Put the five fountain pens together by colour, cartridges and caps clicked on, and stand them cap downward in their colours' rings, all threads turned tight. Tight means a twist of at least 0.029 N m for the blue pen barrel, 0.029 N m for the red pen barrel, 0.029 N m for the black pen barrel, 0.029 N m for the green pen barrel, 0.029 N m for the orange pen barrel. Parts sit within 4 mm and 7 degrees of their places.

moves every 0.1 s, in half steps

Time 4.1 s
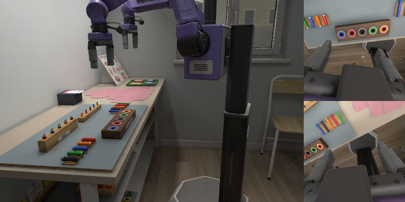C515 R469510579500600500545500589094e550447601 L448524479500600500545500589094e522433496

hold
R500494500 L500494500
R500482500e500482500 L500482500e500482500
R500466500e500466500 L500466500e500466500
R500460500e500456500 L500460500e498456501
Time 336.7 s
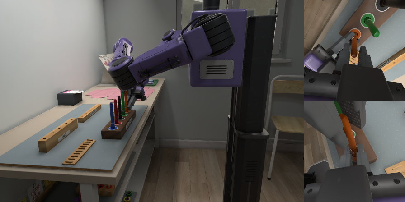C515 R466579511467557425408500540014e530497601 L466562511500600500411500455021e477524430

L499498498500356500500e486466493
L499500498499356498500
L500498500500356500500e487462494
L500500500500358500500e488464496
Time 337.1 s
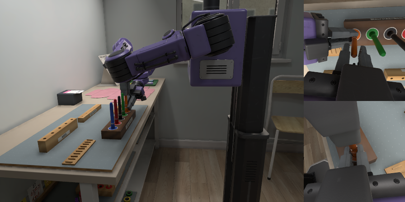C515 R466579511467557425408500540014e530497601 L466562511500600500473500404021e474517428

L500498500500358500500
L500500500500358500500e491466497
L499500498500356500500
L502500499500356500500e493468497
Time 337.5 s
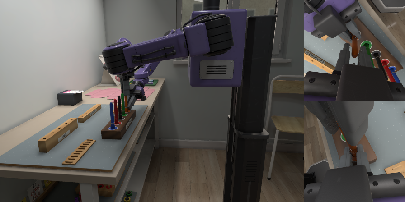C515 R466579511467557425408500540014e530498601 L466562511500600500552500414021e472511428

L500498500500356500500
L500498500502358499500e494466499
L500500500502358499500
L502500499502358499500e496462501
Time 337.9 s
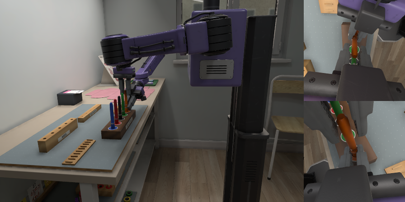C515 R466579511467557425408500540014e530497601 L466562511500600500598500480021e471505427

L500500500499358498500e498462504
L500500500499362498500
L500498500500398500500
L500500500500442500500
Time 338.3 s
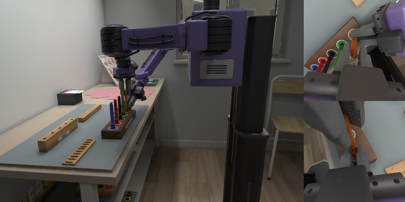C515 R466579511467557425408500540014e530497601 L466562511500600500584500554021e471498428

hold
L499500498500496500485
hold
hold
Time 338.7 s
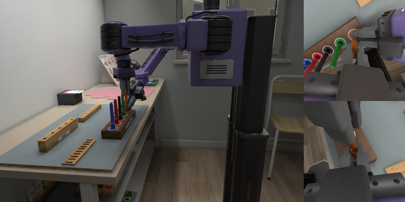C515 R466579511467557425408500540014e530497601 L466562511500600500579500562012e471497428

hold
L500500500500506500500
L500500500500542500500e500518500
L500500500500586500500e501534497
L500500500500622500500
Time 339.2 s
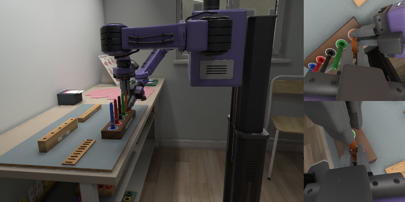C515 R466579511467557425408500540014e530498601 L466562511500600500589500546011e471499428

L500500500500638500500e503544493
L500500500500642500500
L500500500501644502500e506548501
L500500500501644502500
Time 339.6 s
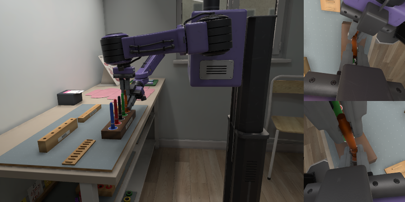C515 R466579511467557425408500540014e530497601 L466562511501600500595499468011e471505428

L500500500501644502500e507544500
L499500498500642500500e508540502
L499500498500642500500
L500500500501642502500e511542502
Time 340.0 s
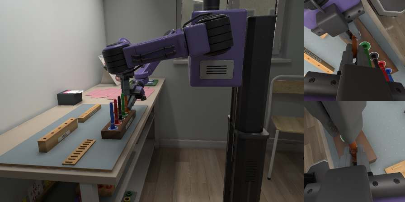C515 R466579511467557425409500540014e530497601 L466562511501600500541499409011e473512428

L500500500501642502500
L500500500501644502500e512540504
L498500501502644499500e513538506
L498500501502644499500
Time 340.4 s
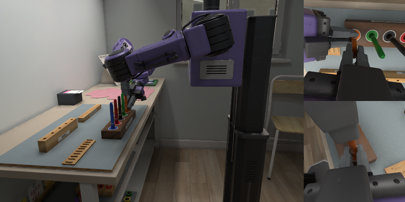C515 R466579511467557425409500540014e530497601 L466562511500600500461500408011e474518429

L498500501502642499500e516538506
L500500500503642501500
L500500500503642501500e518540510
L500500500503644501500e518538510
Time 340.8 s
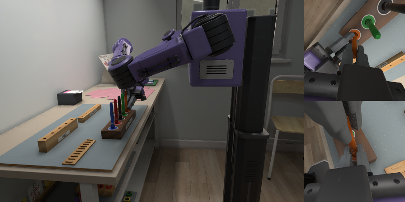C515 R466579511467557425409500540014e530497601 L466562511500600500406500466011e477524430

L501500502501644502500e522540512
L501500502501644502500
L501500502500638500500e523534513
L500500500502602499500
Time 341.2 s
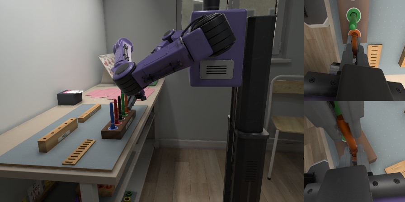C515 R466579511467557425408500540014e530498601 L466562511500600500411500546011e480530432

hold
hold
L501500502500504500500
hold
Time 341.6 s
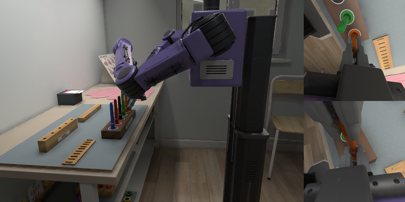C515 R466579511467557425408500540014e530497601 L466562511500600500425500566011e481532433

L501500502
L501500502500500500510
L500500500
hold
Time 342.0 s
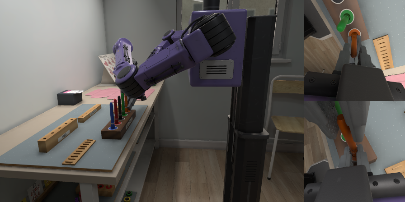C515 R466579511467557425408500540014e530497601 L466562511500600500425501567021e481531433

hold
L500500500501478502500
L500500500500436500500e492488491
L500500500500394500500
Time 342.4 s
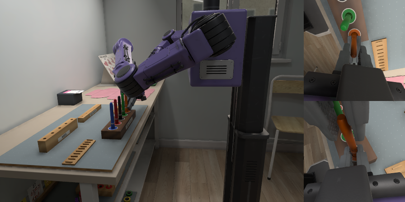C515 R466579511467557425408500540014e530497601 L466562511500600500414500551021e481531432

L500500500500368500500e482472488
L502500499500358500500e481470486
L499500498500356500500
L499498498500356500500e482468488
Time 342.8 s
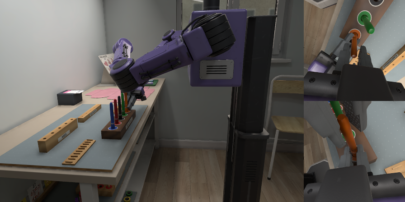C515 R466579511467557425408500540014e530498601 L466562511500600500404500474021e478526430

L500500500500358500500
L500500500500358500500e487472492
L500498500500358500500
L500498500500356500500e488468493
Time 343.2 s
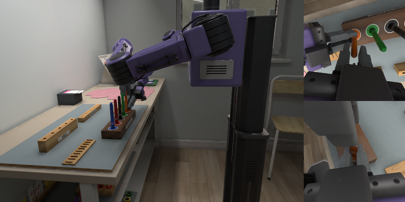C515 R466579511467557425408500540014e530498601 L466562511500600500453500412021e475520429

L500500500500356500500
L502500499500356500500e489468495
L500500500500358500500
L500498500500358500500e491466497
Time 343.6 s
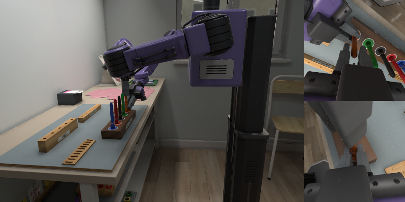C515 R466579511467557425408500540014e530497601 L466562511500600500533500406021e473514428

L500500500500358500500
L500500500500356500500e493466497
L500500500500356500500
L500498500500356500500e496468501
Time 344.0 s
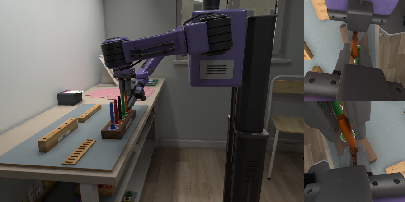C515 R466579511467557425408500540014e530497601 L466562511500600500592500461021e472508428

L500498500500358500500
L502500499502358499500e496462501
L500500500502358499500e497458502
L500500500502378499500
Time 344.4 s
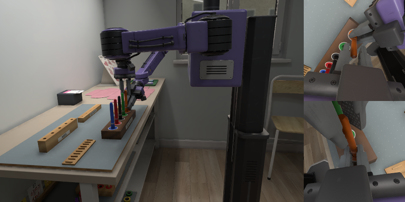C515 R466579511467557425408500540014e530498601 L466562511500600500592500540021e471501428

L500498500500420500500
hold
hold
L499500498500498500485
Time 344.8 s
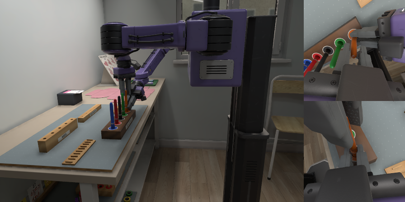C515 R466579511467557425408500540014e530498601 L466562511500600500579500562021e471497428

hold
hold
hold
L500500500500522500500e500512500
L500500500500564500500e501528497
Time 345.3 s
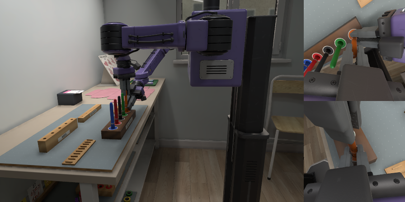C515 R466579511467557425408500540014e530498601 L466562511500600500580500561011e471497428

L500500500500608500500
L500500500500632500500e502540496
L500500500500642500500e504542502
L500500500500642500500
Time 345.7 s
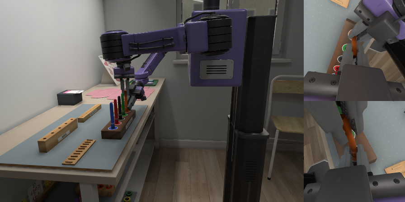C515 R466579511467557425408500540014e530497601 L466562511500600500600500498011e471504427

L500500500500644500500e506542498
L500500500501642502500e507544500
L500500500501642502500
L500500500501642502500e508538502
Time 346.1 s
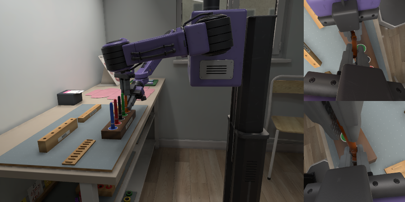C515 R466579511467557425408500540014e530497601 L466562511500600500567500426011e472511428

L500500500500644500500e509536503
L500502500500644500500e512542504
L500502500500644500500
L500500500503642501500e512538504
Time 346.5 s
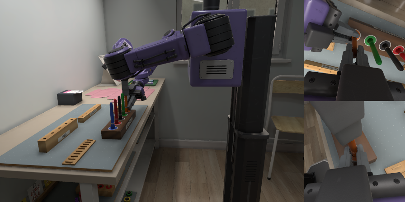C515 R466579511467557425408500540014e530497601 L466562511500600499491499400011e474516429

L500500500503642501500e515542505
L500502500503642501500
L498502501500644500500e517538508
L498502501500644500500
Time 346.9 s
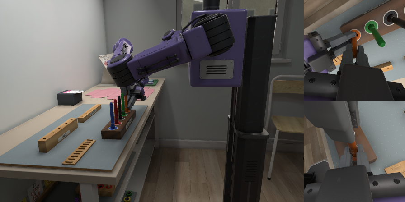C515 R466579511467557425409500540014e530497601 L466562511500600500421500439011e476522429

L498502501500644500500e518536510
L500502500502642499500e520538508
L500502500503642501500
L500502500503642501500e522538512
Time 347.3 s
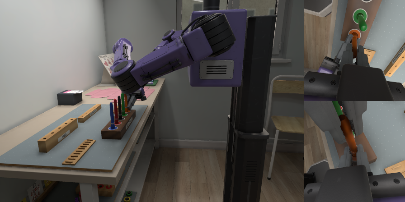C515 R466579511467557425409500540014e530498601 L466562511500600500401500517011e479528431

L500502500502622499500e522534512
L500502500500580500500
hold
hold
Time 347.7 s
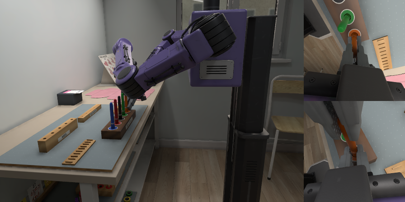C515 R466579511467557425408500540014e530498601 L466562511500600500425500566011e482532433

hold
hold
L500502500500500500510
hold
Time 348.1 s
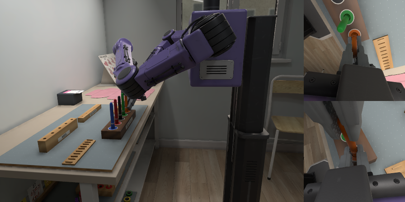C515 R466579511467557425408500540014e530497601 L466562511500600500425500566022e482532433

L501500502
hold
L500498500500478500500
L500500500500436500500e492488491
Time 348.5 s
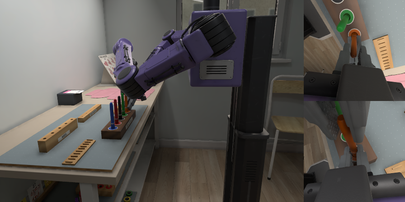C515 R466579511467557425408500540014e530497601 L466562511500600500424500565021e482532433

L499500498500394500500
L500500500500368500500e482474488
L500498500500358500500
L500500500500356500500e483472489
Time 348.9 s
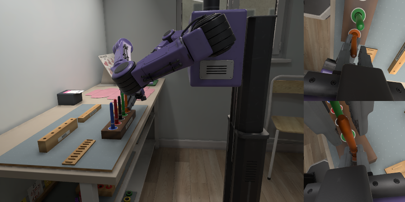C515 R466579511467557425408500540014e530498601 L466562511500600500400500505021e479528431

L500500500500356500500
L500500500500358500500e486472490
L500498500500358500500
L500498500500356500500e487470492
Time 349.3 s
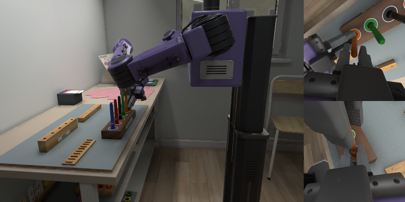C515 R466579511467557425408500540014e530498601 L466562511500600500429500430021e476522429

L499500498500356500500
L502500499500356500500e488470493
L500500500500358500500
L502500499500358500500e489466495
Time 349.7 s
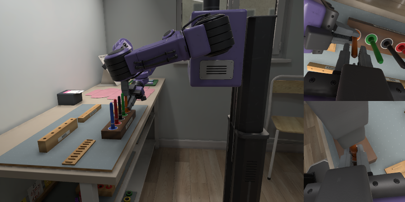C515 R466579511467557425408500540014e530498601 L466562511500600500503500400021e474516428

L499500498500358500500e491466497
L499500498500356500500
L500498500500356500500e493466500
L500498500500356500500
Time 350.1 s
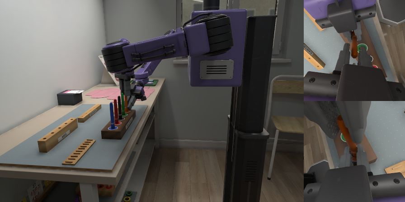C515 R466579511467557425408500540014e530497601 L466562511500600500576500435021e472510428

L500500500500356500500e494464499
L500500500500358500500
L500500500502358499500e496462501
L500498500502358499500e497462502
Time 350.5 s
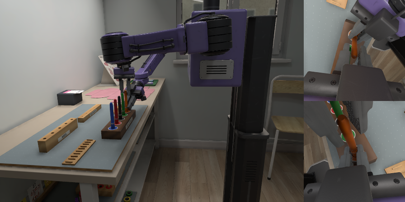C515 R466579511467557425408500540014e530498601 L466562511500600500599500511021e471503428

L500500500502378499500
L500498500499420498500
hold
hold
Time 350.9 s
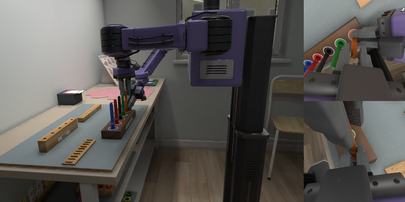C515 R466579511467557425408500540014e530497601 L466562511500600500579500561021e471498428

L502500499500498500485
hold
hold
hold
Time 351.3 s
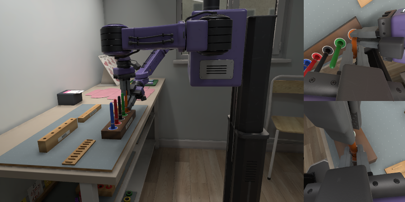C515 R466579511467557425408500540014e530498601 L466562511500600500578500562011e471498428

L500500500500522500500
L500500500500564500500e501522497
L500500500500608500500e502538499
L500500500500632500500
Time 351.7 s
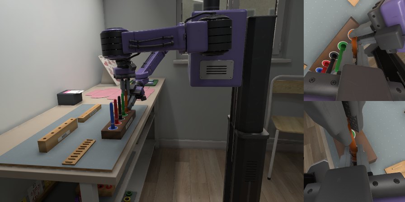C515 R466579511467557425408500540014e530498601 L466562511500600500596500529011e471501428

L499500498500642500500e504546499
L499502498500642500500
L500502500500644500500e507546500
L500500500501644502500
